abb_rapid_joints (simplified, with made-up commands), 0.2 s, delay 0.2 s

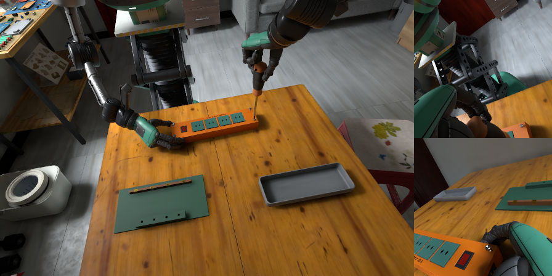R joints 15 13 -27 87 69 -41 4, 468 48 704, -20 81 -55, 97 24 0, 68, tips 15 6 124, 23 90 125, 6 88 125, -10 43 56, -22 42 51. L joints 108 45 -114 64 128 -109 -145, 484 317 901, -4 -5 -100, 95 31 -6, 24, tips 14 -27 124, 23 -65 125, 6 -67 126, -10 -43 56, -21 -38 54. Torso joints 218. Base. Camera 961 143 1237, -64 0 -77, 13 99 -10
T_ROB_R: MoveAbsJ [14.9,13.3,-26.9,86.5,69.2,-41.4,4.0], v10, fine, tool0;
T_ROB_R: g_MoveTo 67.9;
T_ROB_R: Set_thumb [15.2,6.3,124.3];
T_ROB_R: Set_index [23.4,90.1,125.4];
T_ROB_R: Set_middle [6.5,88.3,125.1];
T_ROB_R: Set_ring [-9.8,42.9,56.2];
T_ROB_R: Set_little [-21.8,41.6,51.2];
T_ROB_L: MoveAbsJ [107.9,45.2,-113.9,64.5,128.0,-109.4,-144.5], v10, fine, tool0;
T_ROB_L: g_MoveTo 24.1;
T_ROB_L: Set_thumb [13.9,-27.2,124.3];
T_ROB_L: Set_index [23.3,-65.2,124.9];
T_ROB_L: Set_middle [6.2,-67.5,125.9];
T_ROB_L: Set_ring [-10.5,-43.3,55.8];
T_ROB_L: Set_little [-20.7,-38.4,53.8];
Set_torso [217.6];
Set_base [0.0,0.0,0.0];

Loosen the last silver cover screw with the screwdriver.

T_ROB_R: MoveAbsJ [14.9,13.4,-26.9,86.5,69.2,-41.5,4.1], v10, fine, tool0;
T_ROB_R: g_MoveTo 52.8;
T_ROB_R: Set_thumb [17.9,36.1,120.4];
T_ROB_R: Set_index [22.6,74.2,125.1];
T_ROB_R: Set_middle [6.4,71.7,122.4];
T_ROB_R: Set_ring [-10.1,42.4,56.0];
T_ROB_R: Set_little [-21.3,41.1,51.5];
T_ROB_L: MoveAbsJ [108.5,41.5,-114.9,65.2,120.9,-113.6,-157.5], v80, fine, tool0;
T_ROB_L: g_MoveTo 9.4;
T_ROB_L: Set_thumb [16.9,-54.4,115.1];
T_ROB_L: Set_index [21.6,-53.6,120.9];
T_ROB_L: Set_middle [5.7,-52.2,119.9];
T_ROB_L: Set_ring [-10.6,-43.4,55.5];
T_ROB_L: Set_little [-19.8,-38.4,54.0];
Set_base [-0.1,-0.1,0.0];
